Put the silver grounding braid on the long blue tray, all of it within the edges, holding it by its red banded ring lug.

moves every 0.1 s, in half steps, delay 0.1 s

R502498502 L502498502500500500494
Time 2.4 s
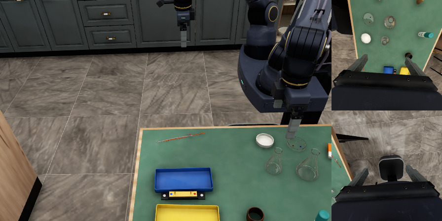C541 R513646530500600500503500600110e569576584 L575643399500600500497500400110e612568467

L495502507500504500500
L485510515500508500481
L469522531500518500500
L452532543500526500484
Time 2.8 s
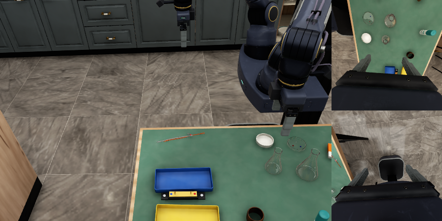C541 R513646530500600500503500600110e569576584 L571645402500600500491500400091e612568466

L439540554500534500500
L431546559500536500482
L426550565500538502500
L426550565500540502482
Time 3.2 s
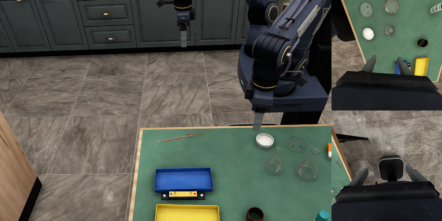C541 R513646530501600500503500600110e569576584 L557655413500600500466500406059e610569464

L428548563500540502500
L430548563500538500484
L428548563500538500500
L426550565500540502500
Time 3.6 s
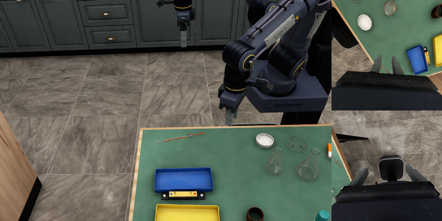C541 R513646530500600500503500600110e569576584 L541665426501600500441500419029e603571458

L428548563500538502500
L426550565500540502500
L426548563500540500500
L427548561500538500500
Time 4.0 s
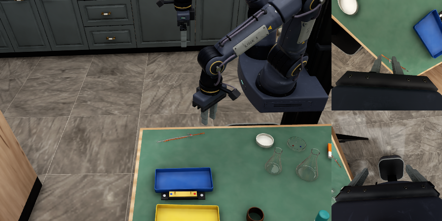C541 R513646530500600500503500600110e569576584 L525676439501600500421501439029e590575452

L439548552500536502500
L454548541500534502500
L474540525500530502500
L487534513500528502500
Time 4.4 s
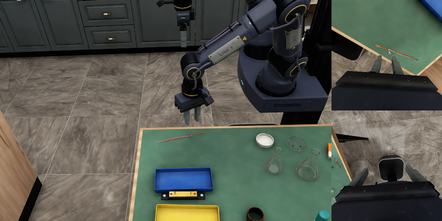C541 R513646530500600500503500600110e569576584 L515686447500600500408500460029e578581449

L497526506500524502500
L500522502500518500500
L502514502500510500500
L502510502
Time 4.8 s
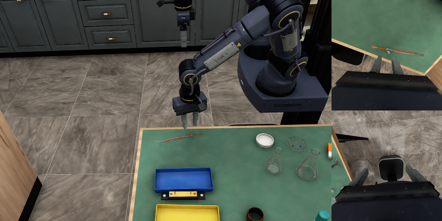C541 R513646530500600500503500600110e569576584 L514691447500600501404500473029e575583448

L502506502
hold
hold
hold
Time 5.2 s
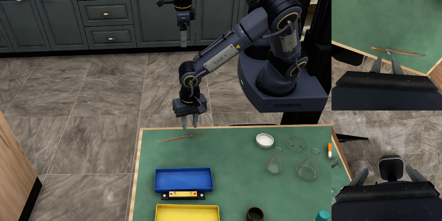C541 R513646530501600500503500600110e569576584 L514692448500600501404500473029e575584448

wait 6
L502496504
hold
hold
hold
L502500500498502500500
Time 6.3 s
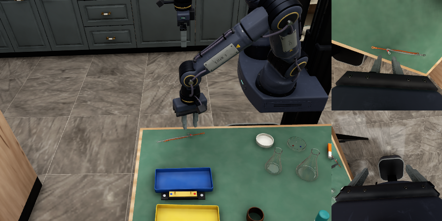C541 R513646530501600500503500600110e569576584 L514692448500600501404500473029e575583448

L502502500498504500500
L504504500500506500500
L504506500500506500500
L502506500500506500500
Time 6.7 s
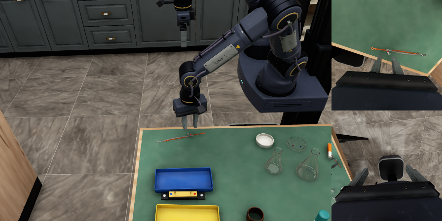C541 R513646530501600500503500600110e569576584 L515693447500600500403500476029e575584448

L502506500
L502506498498504500500
L502508500
L502510502
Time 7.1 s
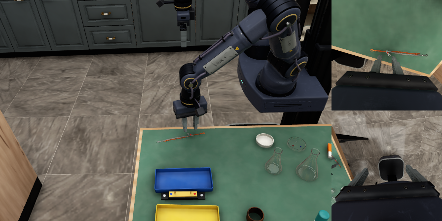C541 R513646530501600500503500600110e569576584 L515695447500600499402500479029e574584447

L502510502
L502508500
L502506500
L502506502
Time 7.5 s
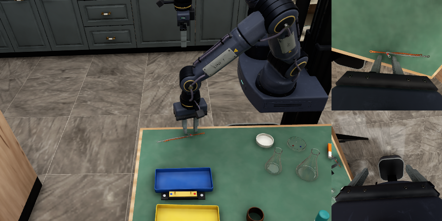C541 R513646530501600500503500600110e569576584 L515697447500600499402500479029e573585447

L502508502
L500508502
L500508502
L502508502
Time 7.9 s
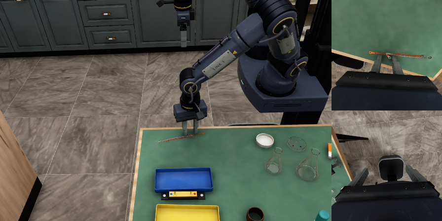C541 R513646530501600500503500600110e569576584 L515699447500600499402500479029e572586446

L502498502
hold
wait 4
L502498502500500500471
hold
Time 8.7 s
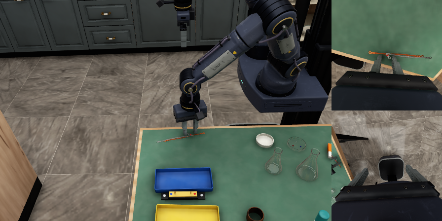C541 R513646530501600500503500600110e569576584 L515699447500600499402500479029e572586446

hold
hold
hold
hold
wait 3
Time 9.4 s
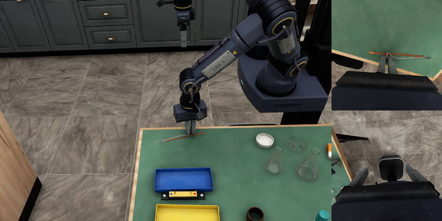C541 R513646530501600500503500600110e569576584 L515699447500600499402500479007e572586446

hold
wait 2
L502482502
L500462500
L494434499
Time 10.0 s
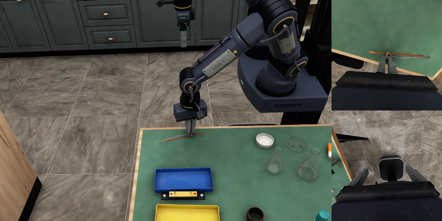C541 R513646530501600500503500600110e569576584 L515695447500600499402500479007e574585447

L492416499
L486400497
L482394496
L475394492502502500500
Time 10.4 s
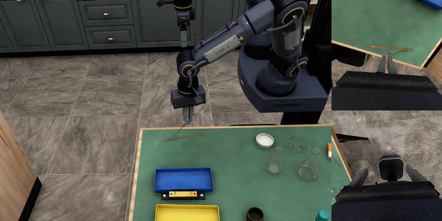C541 R513646530501600500503500600110e569576584 L512677446500600499402500479007e580580450

L472404485
L471428473
L470450461
L473474444
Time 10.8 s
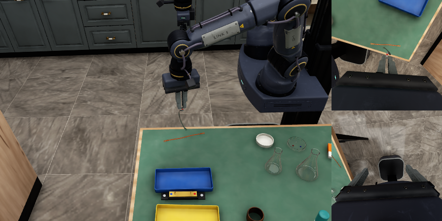C541 R513646530500600500503500600110e569576584 L505661440500600500402500480007e580580450

L473490428
L473496410
L475498404
L478498398498500502500
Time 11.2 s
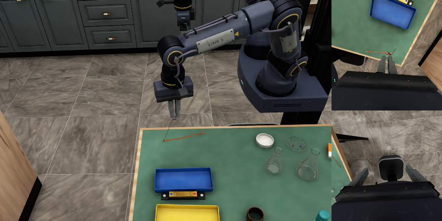C541 R513646530500600500503500600110e569576584 L500659423500600501402501480007e573586446

L478498398
L481496407
L484496415
L488498435
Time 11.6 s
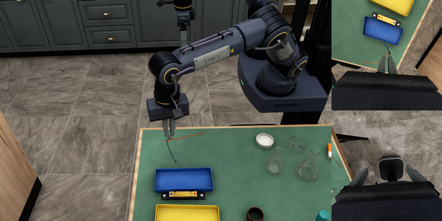C541 R513646530500600500503500600110e569576584 L496659403500600500402500480007e565596439

L491498453
L495498468
L498498482
L499498492
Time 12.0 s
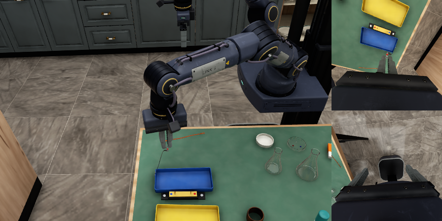C541 R513646530500600500503500600110e569576585 L494659395500600500402500480007e561603437

hold
hold
hold
hold
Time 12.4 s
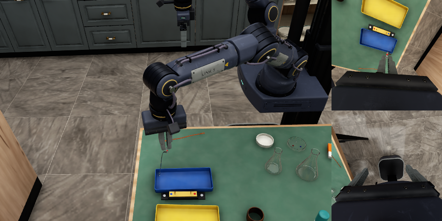C541 R513646530501600500503500600110e569576585 L494659395500600500402500480007e561603437

hold
hold
hold
hold
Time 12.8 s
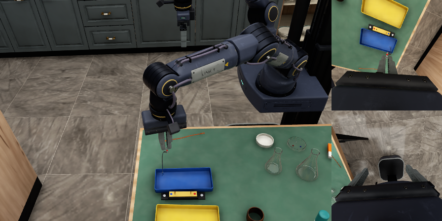C541 R513646530501600500503500600110e569576584 L494659395500600500402500480007e561603437

hold
hold
hold
hold
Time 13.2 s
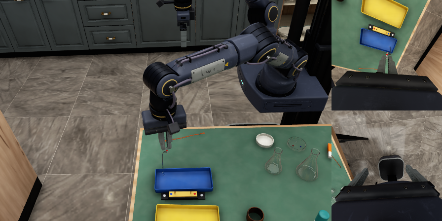C541 R513646530501600500503500600110e569576584 L494659395500600500402500480007e561603437

L500508502
L496522502
L494538503
L496548502
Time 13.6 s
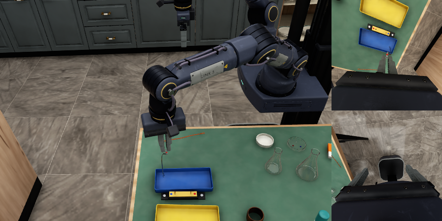C541 R513646530501600500503500600110e569576584 L493664395500600500402500480007e560604437

L516554502
L538554500
L554554499
L558554500
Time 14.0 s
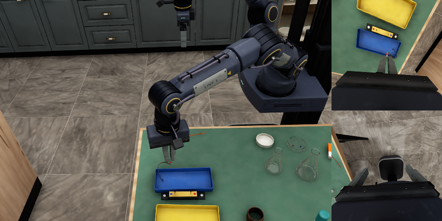C541 R513646530501600500503500600110e569576584 L499676395500600500402500480007e565602435

L560554500
L560552498
L560554498
L556550499500502500500
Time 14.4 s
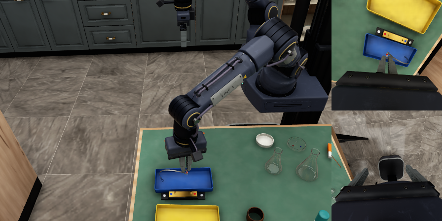C541 R513646530501600500503500600110e569576585 L509686394499600500402499480007e571598433

L550546499
L540536500
L526530502
L514522501
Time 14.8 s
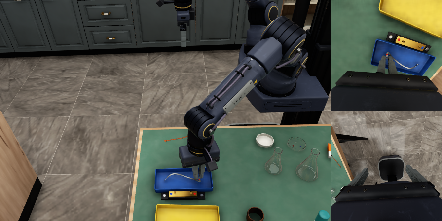C541 R513646530501600500503500600110e569576584 L519696394499600500402499481007e576597431

L506512501
hold
hold
hold
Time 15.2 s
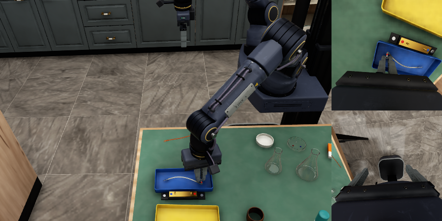C541 R513646530501600500503500600110e569576584 L519698394500600500402500481007e576598431

hold
L500498502
hold
hold
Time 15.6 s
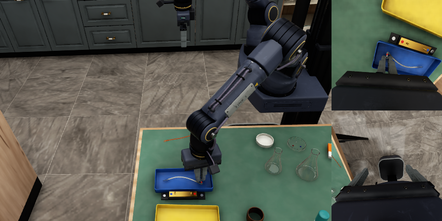C541 R513646530501600500503500600110e569576584 L519698394500600500402500481007e575598431

hold
hold
hold
hold
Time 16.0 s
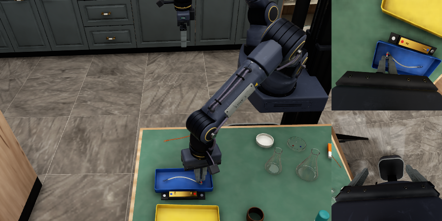C541 R513646530501600500503500600110e569576585 L519698394500600500402500481007e575598431

hold
hold
hold
hold
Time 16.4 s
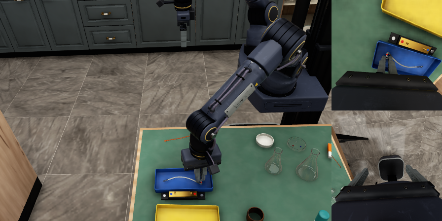C541 R513646530501600500503500600110e569576584 L519698394500600500402500481007e575598431

hold
hold
hold
hold
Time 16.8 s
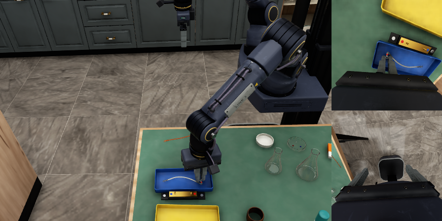C541 R513646530501600500503500600110e569576584 L519698394500600500402500481007e575598431

hold
hold
hold
hold
